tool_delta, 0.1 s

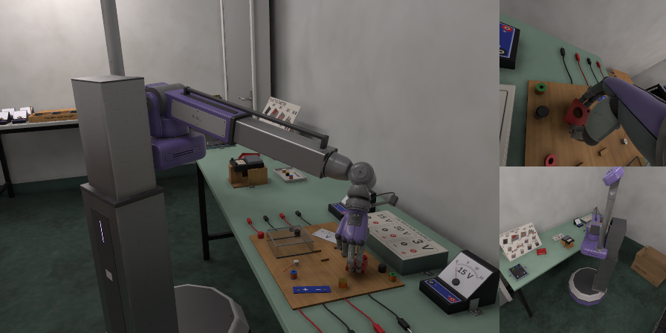R 261 570 912, 0 100 0, -41 0 -91, 44, tips 15 16 122, 23 76 123, 6 75 122, -8 28 69, -16 30 60. Base. Camera 606, -1 31 95, 100 4 0

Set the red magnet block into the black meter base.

R500501493500500500485t503531491i499485498m500484496r500499497l500500499 B500500500
